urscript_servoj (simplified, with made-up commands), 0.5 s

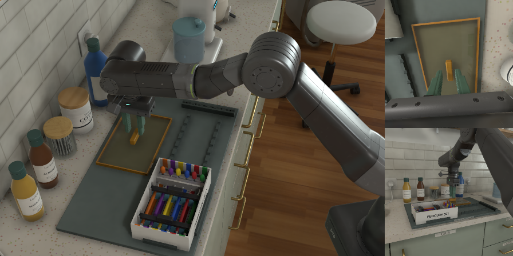R joints 29 59 42 0 80 -92, 630 -392 66, 0 0 -100, 89 -46 -1, 26. Torso joints 441. Base. Camera 664 570 1007, -14 -70 -70, -98 19 0
servoj([0.5089, 1.0282, 0.7277, 0.0016, 1.3894, -1.6069])
rq_move(195)
set_torso([0.441])
set_base([0.000, 0.000, 0.0000])

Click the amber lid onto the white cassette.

servoj([0.5099, 1.0336, 0.7204, -0.0009, 1.3918, -1.6132])
